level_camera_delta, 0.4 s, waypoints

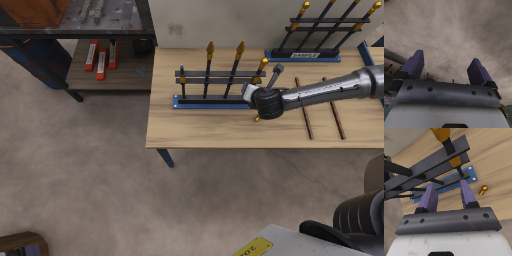R 230 589 390, 0 68 74, 96 20 -19, 50. L -471 576 -162, 0 100 0, 87 0 50, 94. Base. Head -30 69. Camera 814, 0 93 37, 100 0 0

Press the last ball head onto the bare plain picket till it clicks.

R558576494456528510500 L500500500 B500500500
